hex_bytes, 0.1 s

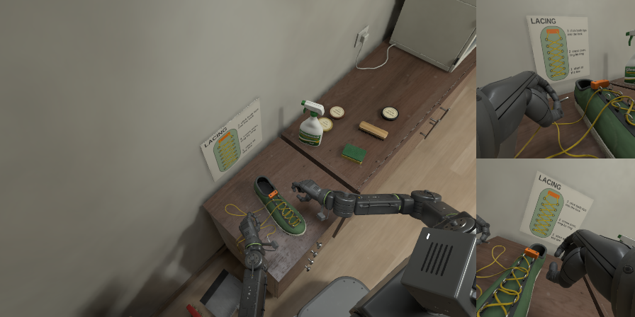R 105 1137 489, -55 82 15, -48 -46 75, 5, tips 14 27 90, 15 52 92, 6 36 63, -8 34 56, -18 32 50. L -54 1189 418, 26 67 69, 59 46 -66, 0, tips 15 -32 91, 16 -43 92, 6 -37 55, -8 -35 48, -18 -35 44. Base. Camera 1295, -9 86 50, 99 10 0

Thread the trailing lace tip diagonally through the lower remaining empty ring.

85F7FE8857927F1799F0380080080080080080080080080080080080080080080085F81886B7EE8187FBFFF800800800800800800800800800800800800800800800800800800
